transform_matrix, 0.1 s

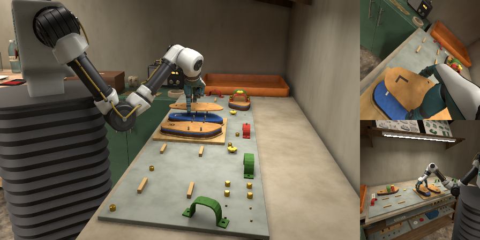R 491 -158 85, 0 0 -100, 63 77 1, 91, tips 15 -7 124, 24 98 126, 6 101 125, -10 43 56, -22 42 51. Base. Camera -115 -1160 429, 46 83 -33, 87 -49 -1
matrix: -0.774 0.633 0.005 0.491 0.633 0.774 0.003 -0.158 -0.002 0.005 -1.000 0.085; gripper: 0.091; thumb: 0.015 -0.007 0.124; index: 0.024 0.098 0.126; middle: 0.006 0.101 0.125; ring: -0.010 0.043 0.056; little: -0.022 0.042 0.051
base: 0.000 0.000 0.000

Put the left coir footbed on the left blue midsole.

matrix: -0.775 0.632 0.001 0.489 0.632 0.775 0.006 -0.160 0.003 0.005 -1.000 0.084; gripper: 0.076; thumb: 0.015 0.013 0.127; index: 0.023 0.089 0.127; middle: 0.006 0.090 0.125; ring: -0.011 0.043 0.056; little: -0.021 0.042 0.051
